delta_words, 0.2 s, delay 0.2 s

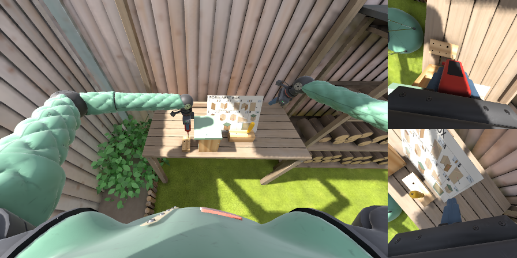R 512 579 662, -24 90 36, 45 -22 86, 0. L -43 688 562, 2 100 0, 0 0 100, 42. Base. Head 0 52. Camera 1642, 0 79 61, 100 0 0

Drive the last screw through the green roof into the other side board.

R right 0 L down 1 away 1 tipaway 0 close 9
